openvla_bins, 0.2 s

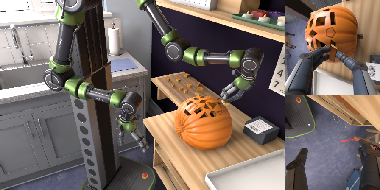R -44 236 988, 25 91 33, 78 1 -63, 126, tips 0 -75 146, 12 74 147, -12 74 147. L 406 23 1026, -46 69 56, 86 21 46, 12, tips 0 16 145, 12 -13 147, -12 -15 146. Base. Camera 778, -1 -86 -52

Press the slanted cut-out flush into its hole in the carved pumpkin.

128 128 128 128 128 128 255 128 128 128 128 128 128 128 128 128 128 128 128 128 128 128 0 128 128 128 128 128 128 128 129 127 128 128 128
